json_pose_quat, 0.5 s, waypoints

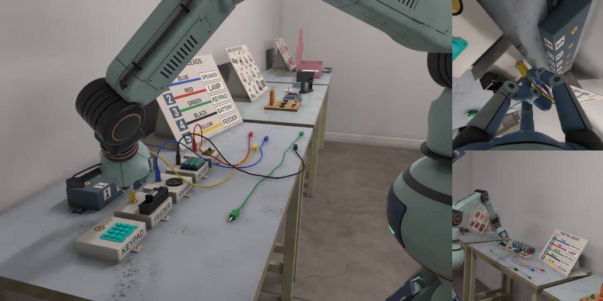R 580 144 67, 30 -57 -77, 34 -68 64, 15, tips 0 28 100, 9 3 146, -8 3 146. Base. Camera 191 722 378, 29 -90 -33, -95 -31 0
{"arm": {"position": [0.580, 0.144, 0.067], "rotation": [0.332, 0.914, 0.219, 0.083], "gripper": 0.015, "thumb": [0.000, 0.028, 0.100], "index": [0.009, 0.003, 0.146], "middle": [-0.008, 0.003, 0.146]}, "base": [0.000, 0.000, 0.000]}

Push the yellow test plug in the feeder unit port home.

{"arm": {"position": [0.579, 0.143, 0.050], "rotation": [0.331, 0.914, 0.219, 0.083], "gripper": 0.002, "thumb": [0.000, 0.028, 0.101], "index": [-0.005, -0.003, 0.138], "middle": [0.005, -0.003, 0.138]}}
